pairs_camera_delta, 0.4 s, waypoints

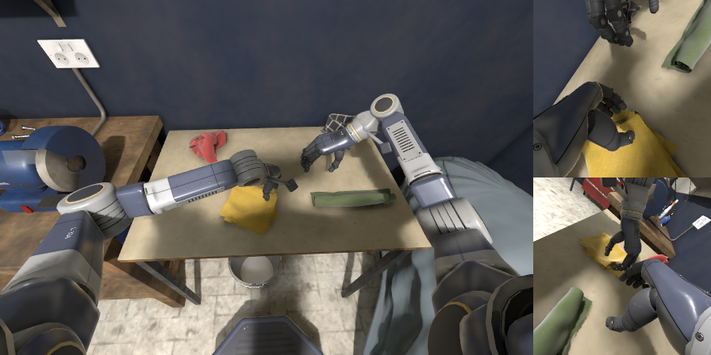R 166 -29 671, -17 65 74, -98 -4 -19, 69, tips 15 4 125, 21 89 125, 4 89 125, -12 90 122, -28 92 108. L 14 45 695, -1 66 75, -42 68 -61, 40, tips 15 -19 125, 21 -74 125, 4 -74 125, -13 -75 122, -27 -77 109. Base. Head -3 50. Camera 1403, 0 -64 -77

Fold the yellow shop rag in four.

R: position x=+0 y=+0 z=+0 grip=-1 thumb thumb_x=+0 thumb_y=+0 thumb_z=+0 index index_x=+0 index_y=+1 index_z=+0 middle middle_x=+0 middle_y=+0 middle_z=+0 ring ring_x=+0 ring_y=+0 ring_z=+0 little little_x=+0 little_y=+0 little_z=+0 | L: position x=-1 y=+11 z=+18 rotation rx=+0.0 ry=+0.1 rz=+0.0 thumb thumb_x=+0 thumb_y=+0 thumb_z=+0 index index_x=+0 index_y=+0 index_z=+0 middle middle_x=+0 middle_y=+0 middle_z=+0 ring ring_x=+0 ring_y=+0 ring_z=+0 little little_x=+0 little_y=+0 little_z=+0 | base forward=+0 left=+0 turn_left=+0.0 | head pan=-0.6 tilt=-0.1
